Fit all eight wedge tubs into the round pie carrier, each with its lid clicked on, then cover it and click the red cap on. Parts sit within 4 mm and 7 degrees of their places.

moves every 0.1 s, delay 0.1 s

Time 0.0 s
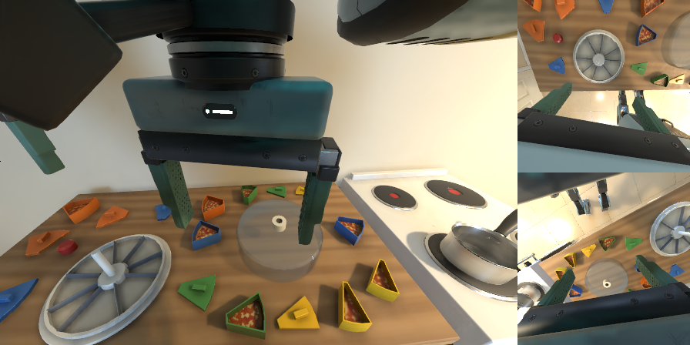C531 R493530278500600500401500513110e567491271 L410528302500600500599500485110e373489236

hold
R507503502500503500500 L494506499500502500500
R519507504500508500500 L485516498500505500500
R534512508500516500500 L474529497500510500500
R548517511500526500500e546506490 L464539495500516500500
R552519511500532500500e549506485 L459543494500521500500e470546490
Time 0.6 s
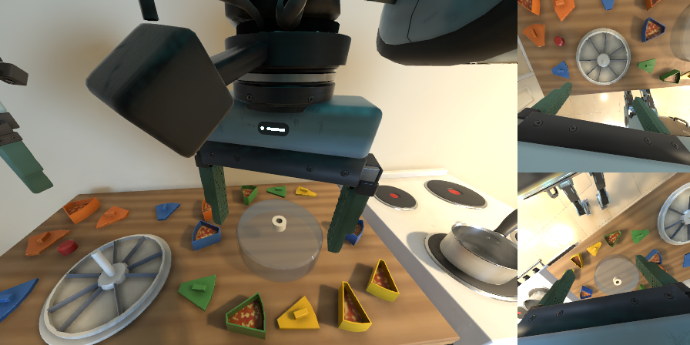C531 R503534280500600500405500531110e576493270 L401537301500600500597499474110e367496235

R549518510500534500500e544506483 L459543494500524501500e475545487
R544516509500533500500e537505483 L461541494500525501460e480544488
R538514508500531500500e531505484 L465539495499525501460e489526484
R535512508500530500500e526505484 L466537496499524501460e499499477
R537513508500532499500e526506483 L463540494500526501460e502494476
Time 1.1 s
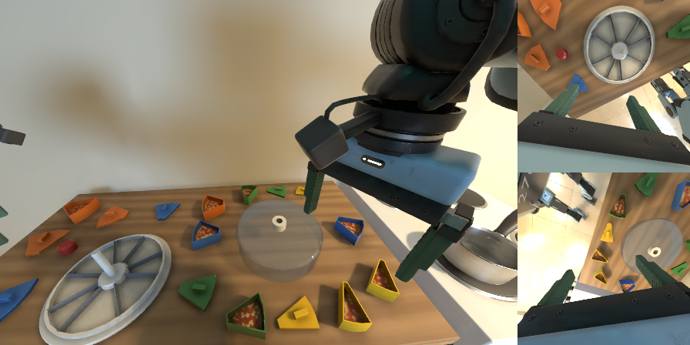C531 R528543286499600500440499580110e599496262 L381559298501600499576499435080e354519229

R540514508500535499500e527511484 L460544493500529501460e500501480
R540515509500537500500e529518487 L458548494500530501473
R540516510500538500500 L459550495500529501500
R541516509500538500500 L462551495500526501500
R541515508500538499500 L465551494499522501500
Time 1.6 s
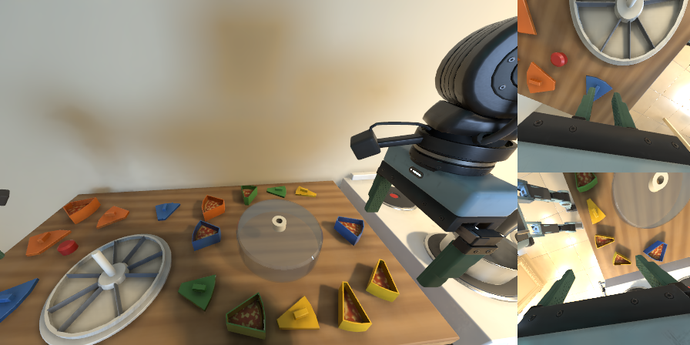C531 R549551291499600500504500600110e614503253 L359585295500600500533500406031e354520219

R542515509500538499500 L472543495500516501500
R543516510500537499500e519511480 L480531497500510500500
R546517510500538500500e518512479 L489517499500505500500
R548518510501538500500e519519481
R552520511501535499500e519526484
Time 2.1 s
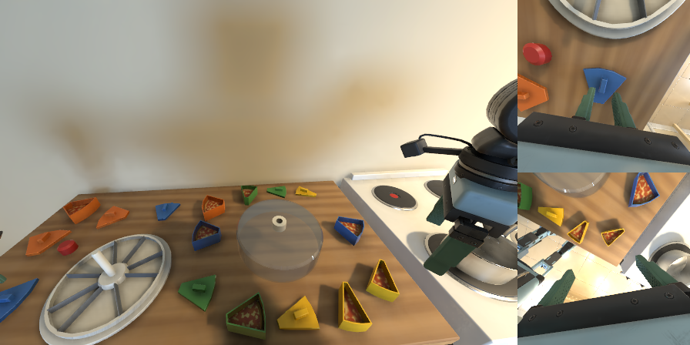C531 R573560296499600500569500572110e625510243 L348602293500600499512499401031e353523220

R554520512500533499500
R546516510500525500500 L500500500
R534509507500515499500
R519504503500507499500
hold
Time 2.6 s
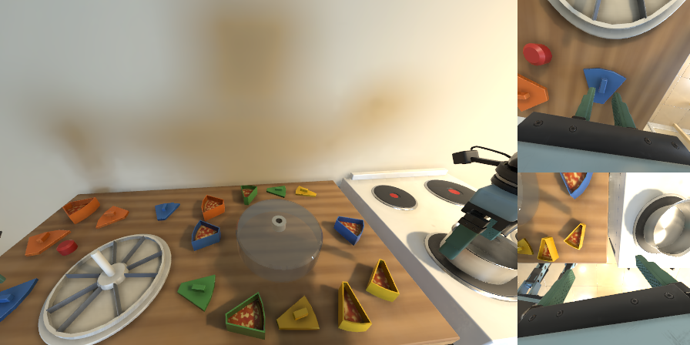C531 R596568302500600500594500533110e633521236 L348601293500600500512500401031e353523220

R500500501
hold
hold
hold
L501509501
L501519502
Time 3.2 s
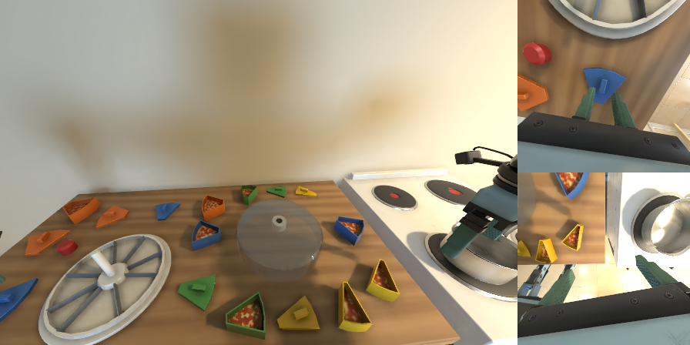C531 R596568302500600500595500533110e633521235 L348601293500600500512500401031e353523220

L501524502
L500523500
L500517500
L500511500
L500505500
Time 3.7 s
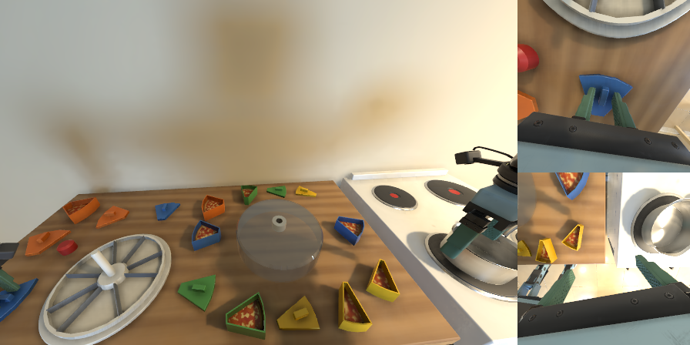C531 R596568302500600500594500533110e633521235 L348612293500600499512499401031e352526224

hold
L500505500499500500469
hold
hold
hold
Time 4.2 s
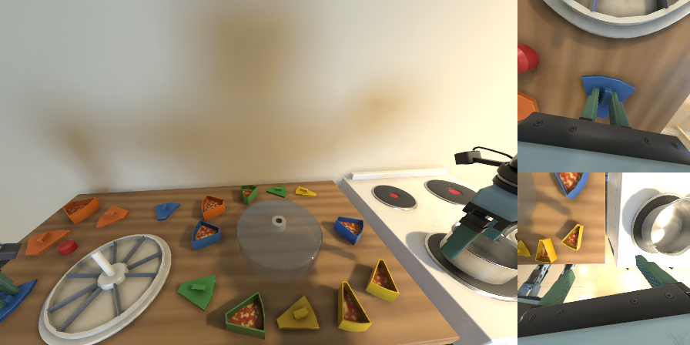C531 R596568302500600500594500533110e633521235 L348612294500600500512500401011e352526224

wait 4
L500495499500498500500
L503485502500495500500
L514473515500485500500
L527470526500474500500
L535476532500466500500
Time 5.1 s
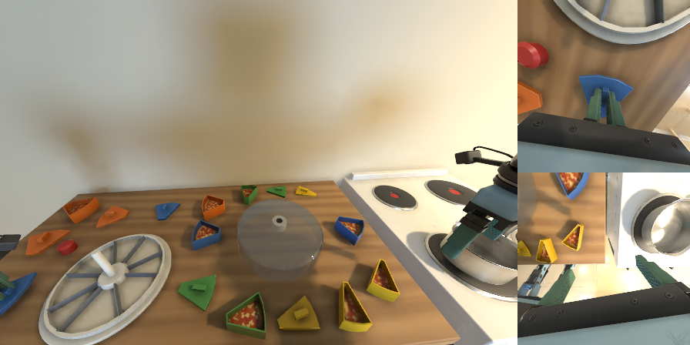C531 R596568302500600500594500533110e633521235 L351606296500600500523500403011e352526224

L537484532500462500500
L537489529500460500500
L536492526501460499500
L534494523501460499500
L534495522501460500500
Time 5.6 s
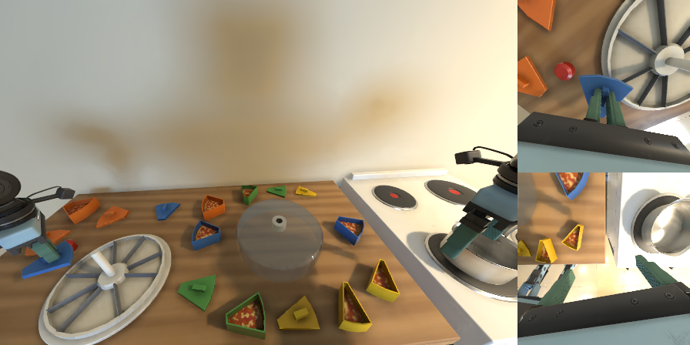C531 R596568302500600500594500533110e633521235 L370597312500600499579500439011e351538238

R500500500 L534496520500460500500
L534497518500460500500e511529531
L534497517500460500500e513523531
L535497516500460500500
L536499515500460499500
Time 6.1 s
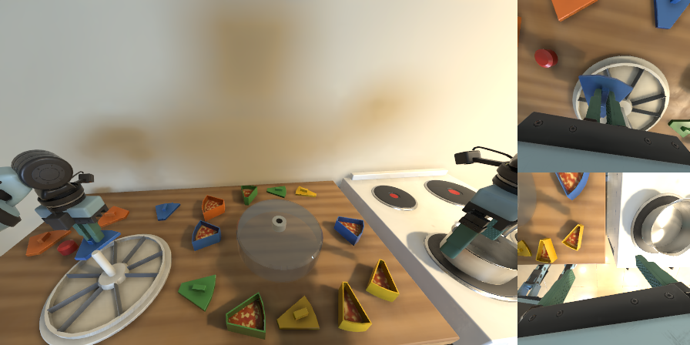C531 R596568302500600500594500533110e633521235 L388595323500600500600500510011e356555255

L537498515501460499500
L538499514501460500500e519509529
L540499513500461500500e518499528
L543498512500461500500e519495528
L546499511500461500500e521493529
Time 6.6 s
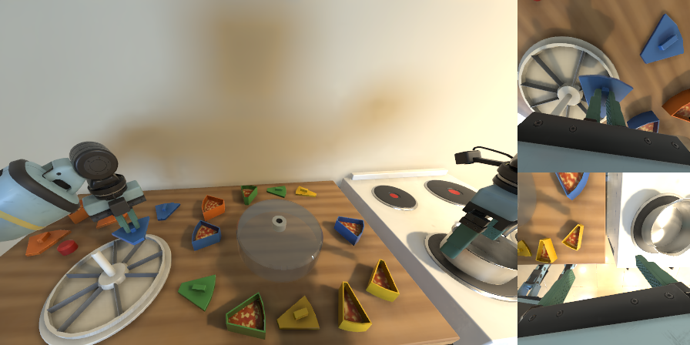C531 R596568302500600500594500533110e633521235 L409594331500600500567500575011e366561272

L551499510501461499500e524493530
L554500509501463499500e528494530
L546500507500472500500e527498526
L533499505500482500500e521500518
L517500503500491499500e512502509
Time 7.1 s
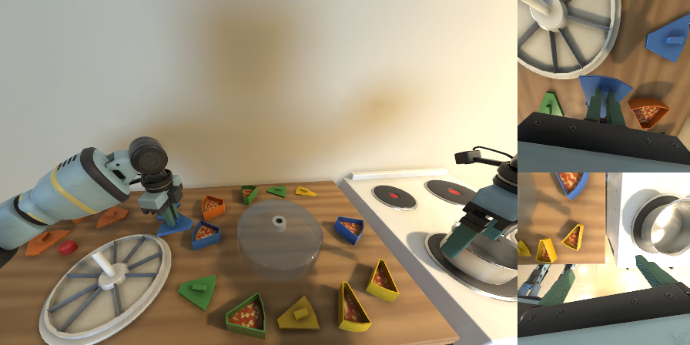C531 R596568302500600501594500533110e633521235 L435593337500600500507500600011e379558288

L505499501
hold
hold
L510502500
L522504500e512498510
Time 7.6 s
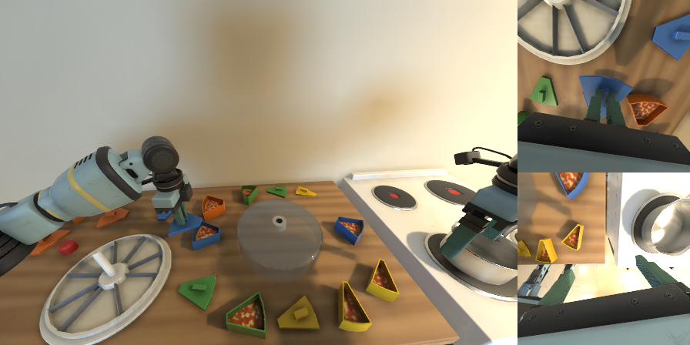C531 R596568302500600500594500533110e633521235 L439594338501600500499500600011e382559290

L529507500e516495513
L529509500e517499512
L520512500501501500500
L509515500
L502513500
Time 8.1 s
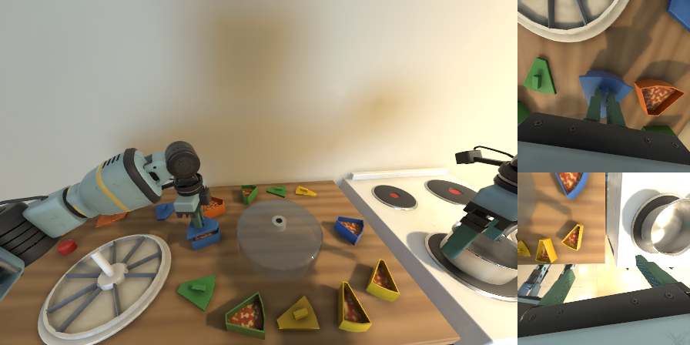C531 R596568302500600500594500533110e633521235 L452597338500600501500499600011e389559295

L500509499
L500507500
L500508500
L499509500
L499510500
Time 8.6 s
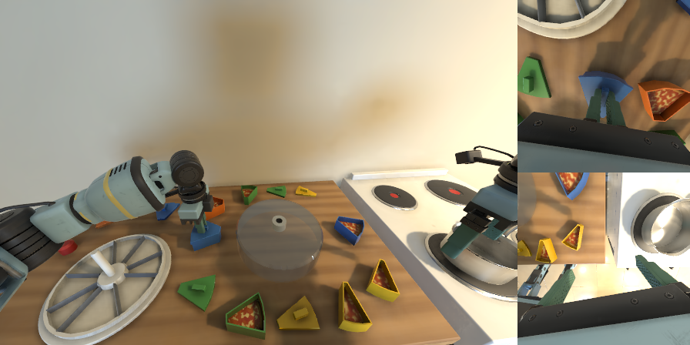C531 R596568302500600500594500533110e633521235 L452603338500600501500499600011e390561295

L499513500
L499516500499500501500
L500516500
hold
hold
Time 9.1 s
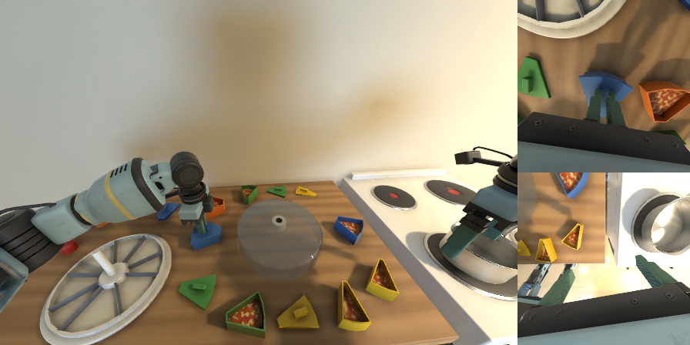C531 R596568302500600501594500533110e633521236 L452603338501600501500499600011e390562295

L499508500
L499498500499501501500
L497484499500509501500
L493471498500518501500
L486471495500528500500
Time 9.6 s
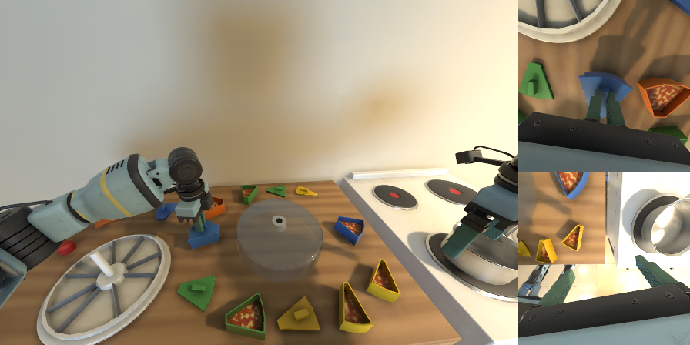C531 R596567302500600500594500533110e633521235 L452599337500600501509499600011e389560294

L479478493500536500500e483486490
L475486493500539500500e480488487
L476492493499539500500
L477498492499539500500
L477498492500539500500
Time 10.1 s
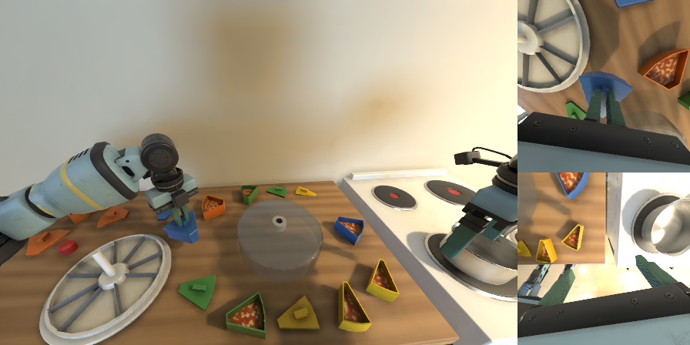C531 R596568302500600500594500533110e633521235 L440591334501600500570499572011e381555290

L477500492500539501500
L477501493500540501500
L477503493500540500500
L476504492499539500500
L474506491499539501500
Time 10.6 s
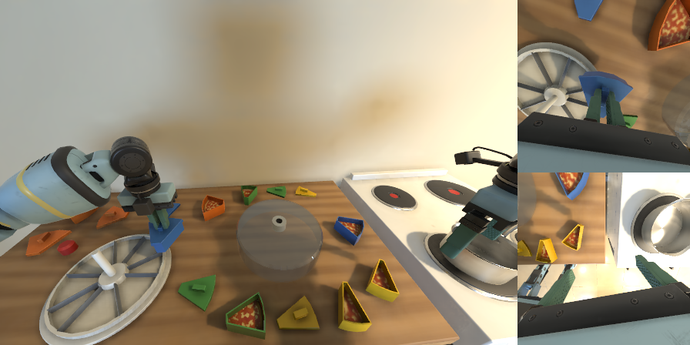C531 R596568302500600500594500533110e633521235 L428591329501600500600499506011e372554281

L473507492500538501500e482495479
L473507492500533500500
L475506492500525500500
L485504495500514500500
hold
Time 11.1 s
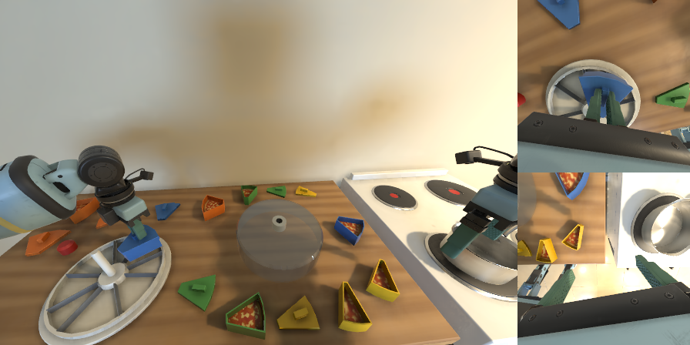C531 R596568302500600500594500533110e633521235 L414595325500600500587500450011e363552270

hold
hold
hold
L499500500500501500500
L499506500
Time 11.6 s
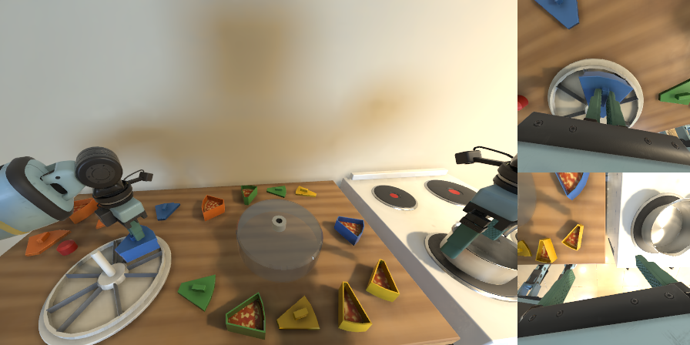C531 R596568302500600500594500533110e633521235 L414595325500600500586500449011e362552269

L499513501
L499515501
L499513500
L500508499
hold
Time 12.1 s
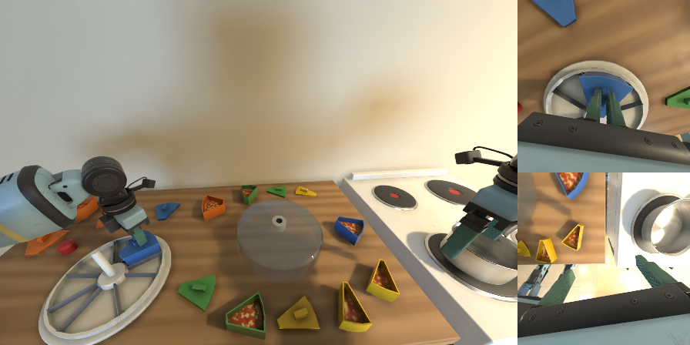C531 R596568302500600500594500533110e633521235 L413601325500600500585499448011e362554268

hold
L500501499
L500499499
hold
L500499500500500500520
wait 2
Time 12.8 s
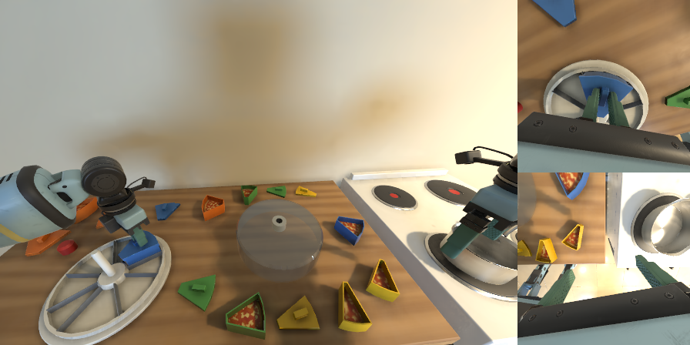C531 R596568302500600500594500533110e633521235 L413601325500600500585500448025e362554268

hold
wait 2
L500490500500501500500
L503480498500502500500
L517479491500509500500
L532484483500517500500
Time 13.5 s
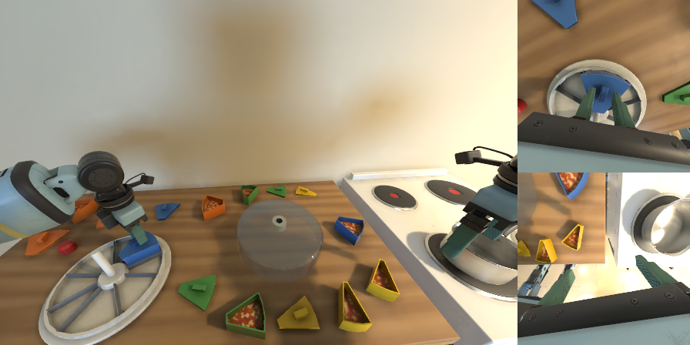C531 R596568302500600500594500533110e633521235 L414596325500600500585500447031e362553269

L543491477500527500500
L550498473499535500500e516502522
L550504473499539500500
L549508474500539500500
L549515473500538500500
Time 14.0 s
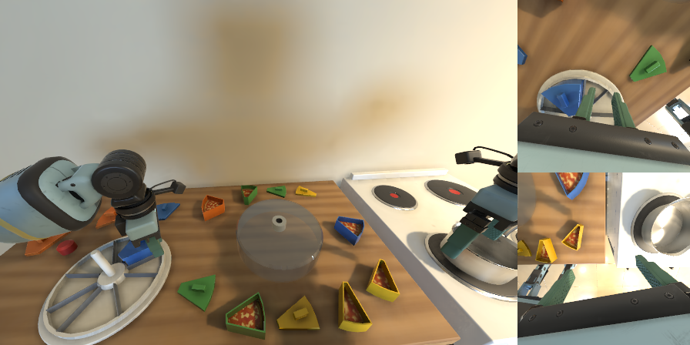C531 R596568302500600500594500533110e633521235 L436592313500600500546500411031e370554279

L548519473500535500500
L540516478500525499500
L529511484500515499500
L514506491499507500500
L504502497
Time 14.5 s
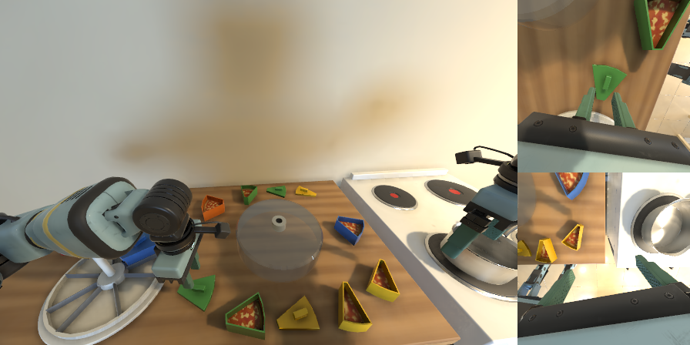C531 R596568302500600500594500533110e633521235 L459600300500600500493500400031e384561291

hold
hold
L499510501
L499520502
L499524501500499500500e497508495
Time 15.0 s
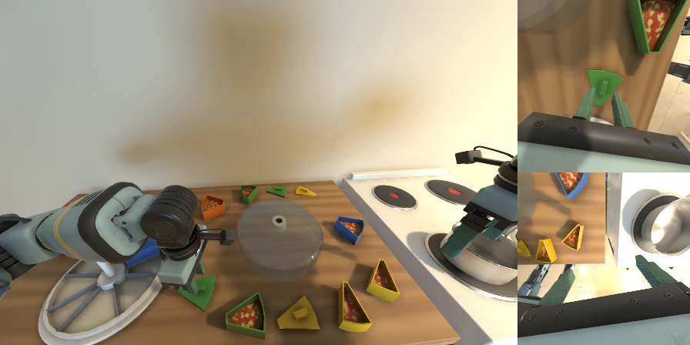C531 R596568302500600500594500533110e633521235 L460603300499600499491499400031e385562291

L500524500
L500519500
L500513500
hold
L500504500500500500469
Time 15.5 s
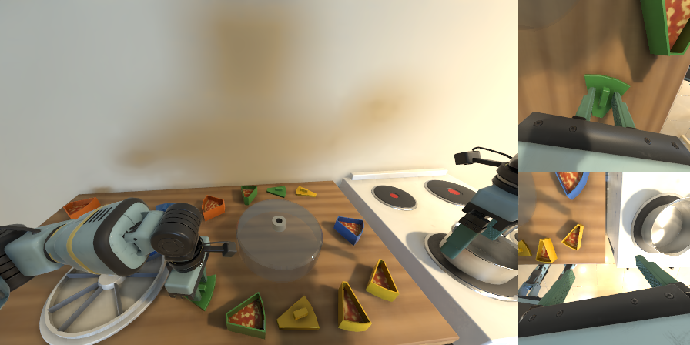C531 R596568302500600500594500533110e633521236 L460613301500600500492499400031e384566290

hold
hold
hold
hold
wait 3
L500494500
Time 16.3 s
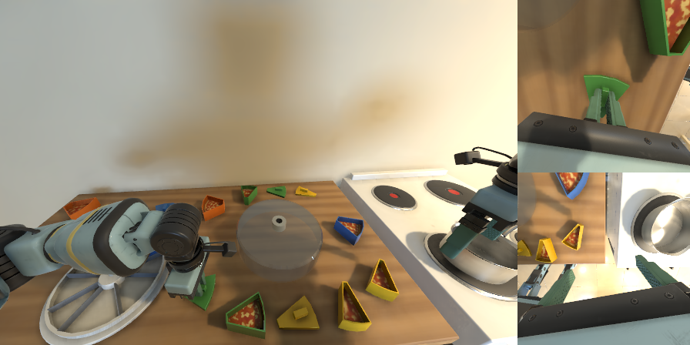C531 R596568302500600500594500533110e633521236 L460613300500600499492499400011e384566290

L502483500500498500500
L510467500500493500500
L519457498500487500500e520475519
L531459496500484500500e530467525
L542468495500484500500e540465527
